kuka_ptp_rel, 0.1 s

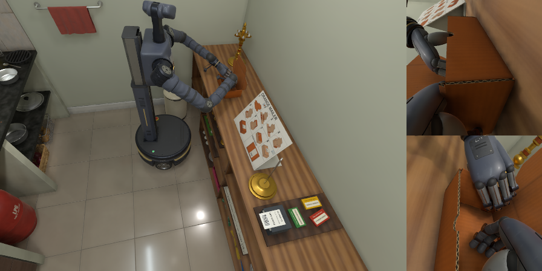R joints 54 13 -62 77 66 -63 -25, 552 58 17, 1 0 -100, 27 96 0, 45, tips 15 17 124, 21 77 125, 4 77 125, -13 77 122, -27 80 109. L joints 32 56 -56 108 28 -21 -26, 576 201 32, 77 10 -63, -23 97 -13, 13, tips 13 -40 123, 20 -68 124, 4 -67 124, -13 -68 122, -27 -71 109. Torso joints 627. Base. Camera 189 -1263 1186, 9 59 -80, 100 -6 7

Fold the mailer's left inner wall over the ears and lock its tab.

R: GRIP(52.4)
L: GRIP(0.0)
L: SET_ring({ring_x 0.0, ring_y 0.9, ring_z -0.2})
